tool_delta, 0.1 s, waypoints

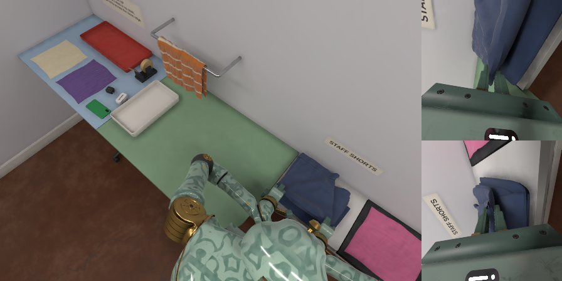R 468 1060 238, 57 51 64, -34 86 -38, 12. L 301 1056 378, 57 50 66, -32 87 -38, 12. Base. Camera 1129, 0 86 51, 100 1 0

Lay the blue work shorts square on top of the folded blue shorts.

R500504497500500500496 L499505497500500500494 B500500500
